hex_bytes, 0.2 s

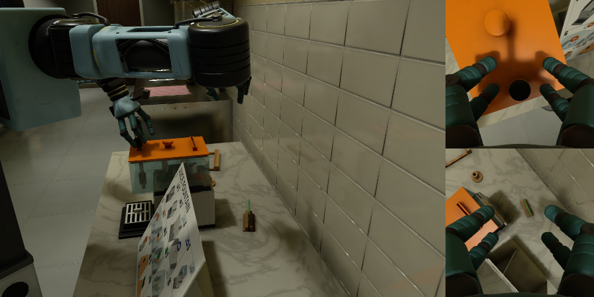R 20 213 930, 23 88 41, 87 0 -49, 55, tips 19 -36 131, 19 35 131, -19 36 131, -19 -35 131. L -252 357 982, 40 91 -7, -15 -1 -99, 50, tips 18 33 131, 19 -33 131, -19 -34 131, -19 34 131. Base. Camera 1423, 0 38 93, 100 1 0

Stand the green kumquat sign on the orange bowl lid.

7FA8018168008008009448008518008007B18008007B880080084A7FF8087FC7EF8008008008E880080080080080080080080C801800800800800800800
